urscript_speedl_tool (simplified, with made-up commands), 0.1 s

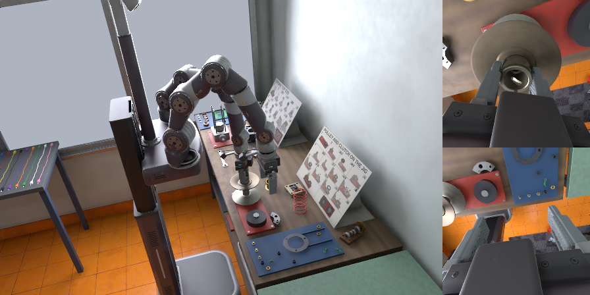R 82 873 1115, 0 100 0, 22 0 -98, 94. L -9 1048 1395, 0 100 0, -29 0 -96, 45. Base. Camera 1188, -6 53 85, 99 11 0

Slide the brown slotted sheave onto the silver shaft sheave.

right: speedl(in_tool([0.000, 0.000, 0.000, 0.00, 0.00, 0.00]), a=5)
right: rq_move(0)
left: speedl(in_tool([-0.004, -0.003, 0.028, 0.00, 0.00, 0.00]), a=5)
left: rq_move(160)
set_base([0.000, 0.000, 0.00])
